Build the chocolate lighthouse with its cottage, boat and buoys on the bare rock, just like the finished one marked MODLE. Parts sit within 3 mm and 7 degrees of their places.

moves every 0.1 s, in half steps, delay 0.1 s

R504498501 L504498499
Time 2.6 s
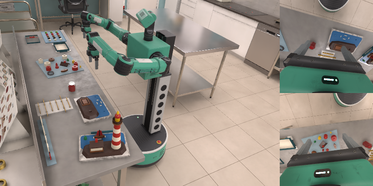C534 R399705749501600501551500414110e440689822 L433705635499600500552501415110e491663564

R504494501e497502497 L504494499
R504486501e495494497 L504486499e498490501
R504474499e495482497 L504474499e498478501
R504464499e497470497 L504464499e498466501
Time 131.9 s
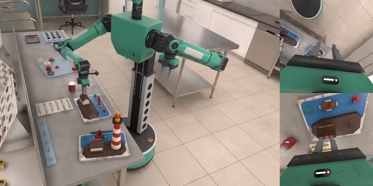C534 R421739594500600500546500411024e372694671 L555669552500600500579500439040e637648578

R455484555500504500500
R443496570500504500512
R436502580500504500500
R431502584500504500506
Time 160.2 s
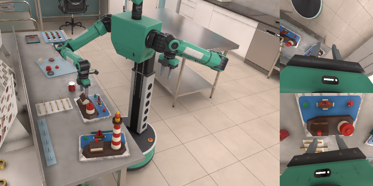C534 R421736589500600500559500419064e374692664 L555669552500600500579500439040e637648578

R436502593502512499500
R436502593500512500500
R437504595501512502500
R438504597502512499500
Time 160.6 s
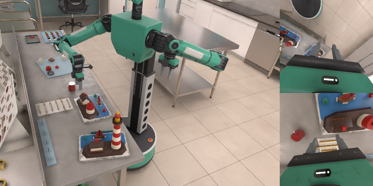C534 R407737609500600500552500414064e365690687 L555669552499600500579500439040e637648578

R442506598502512499500
R442506598500512500500
R445506599500512500500
R447506600500514500500
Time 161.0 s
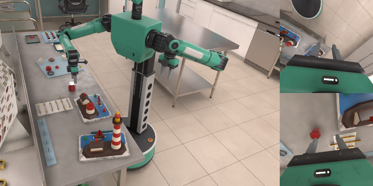C534 R394738630500600500543500410064e360684712 L555669552499600500579500439040e637648578

R450508601500514500500
R450508601502512499500
R452506601502512499500
R452506601500512500500
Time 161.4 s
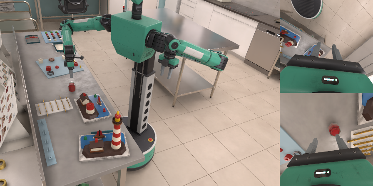C534 R383740652500600500534500406064e361673738 L555668552500600500579500439040e637648578

R452508601500512500500
R452508603500512500500
R454506602500512500500
R453506600502512499500
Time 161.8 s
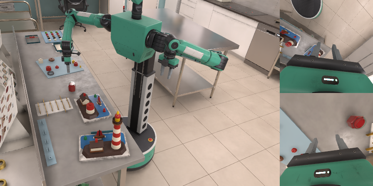C534 R373741674500600500525500403064e368656758 L555668552500600500579500439040e637648578

R454506602502512499500
R457506603500512500500
R459506603500512500500
R459508604500514500500e538438532
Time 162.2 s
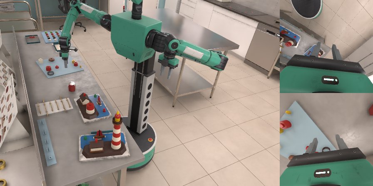C534 R363743697500600500516500401064e376638770 L555668552500600500579500439040e637648578

R462508606500514500500e536446526
R464506605500512500500e535452522
R465506609503512501500e532458519
R467506608503512501500
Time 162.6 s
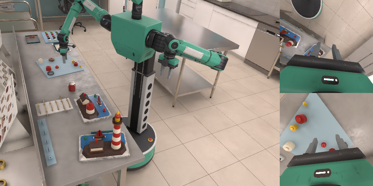C534 R354744720500600500507500400064e384625776 L555668552500600500579500439040e637648578

R468506606500512500500
R467508608500512500500
R467506608500512500500
R468506606500512500500
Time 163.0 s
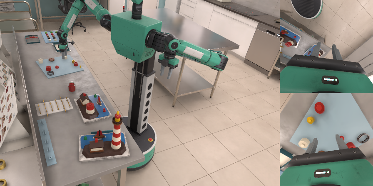C534 R347746743500600500497500400064e389618779 L555668552500600500579500439040e637648578

R468506606500512500500e518504515
R469506603500512500500e516514518
R473506589501510502500
R479508570503508501500
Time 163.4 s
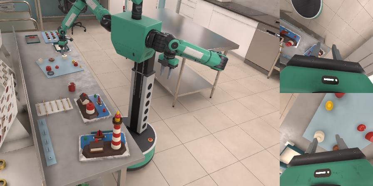C534 R340747766500600499488500401064e393619782 L555668552500600500579500439040e637648577

R490518539
R497522516
R499514503
R502504499
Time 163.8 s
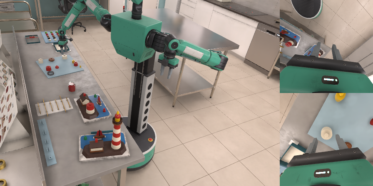C534 R338751773500600500486500401064e392622783 L555668552500600500579500439040e637648577

hold
hold
hold
hold
R502498499
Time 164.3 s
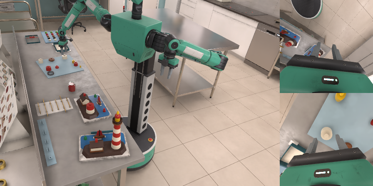C534 R338752773500600501486501401064e392623782 L555668552500600500579500439040e637648577

R504498499
hold
hold
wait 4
R502516499498502501500
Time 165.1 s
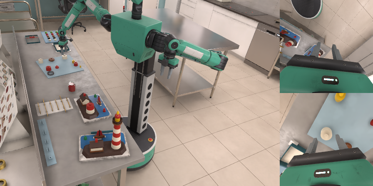C534 R338752773500600501486501401064e392623782 L555668552500600500579500439040e637648577

R502534499
R502542499
R501538502
R503532501
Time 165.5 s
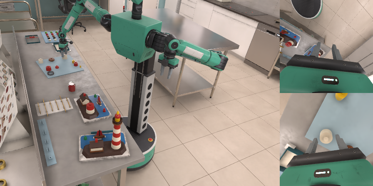C534 R338759773500600500485500401064e389626781 L555668552500600500579500439040e637648577

R503522501
R503510501
hold
hold
